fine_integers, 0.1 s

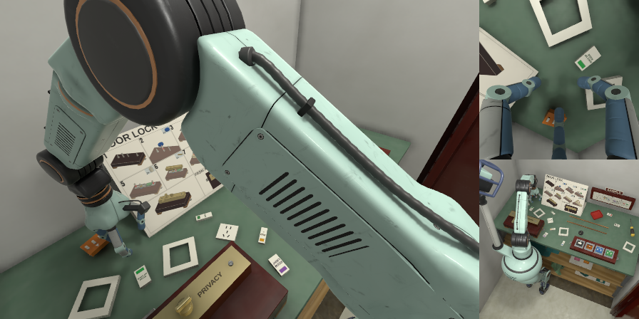R 513 227 78, -1 -2 -100, -29 96 -2, 66, tips 0 -41 147, 36 20 146, -35 21 147. Base. Camera 65 182 547, 65 -48 -60, -63 -77 -6
51286,22727,7832,4585,-30961,284,6586,0,-4086,14651,3553,2042,14629,-3536,2065,14654,0,0,0

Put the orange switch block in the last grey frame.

55094,26886,6920,5080,-30995,155,6630,0,-4054,14654,3577,2064,14633,-3540,2077,14647,-9,-28,0
